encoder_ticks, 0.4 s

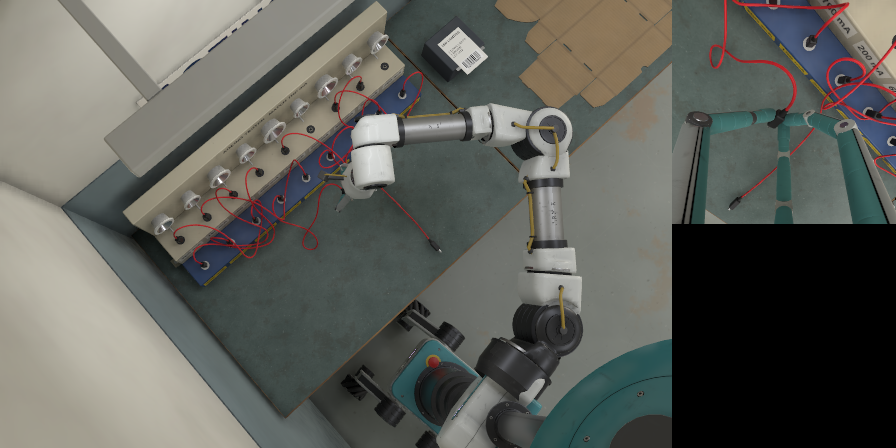R joints 109 54 -89 101 -89 90 -50, 579 -204 138, 17 3 -98, 13 -99 -1, 4, tips 0 -17 197, 2 3 199, -4 2 200. Torso joints 230. Base. Camera 381 68 1525, 12 -13 -98, -76 -64 0
3288,2660,1036,3202,1038,3072,1480,4,0,-17,197,2,3,199,-4,2,200,230,0,0,2048

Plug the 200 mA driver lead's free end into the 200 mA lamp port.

3238,2813,1078,3246,857,2790,1387,59,0,16,183,-41,-23,169,43,-25,167,230,0,0,2048
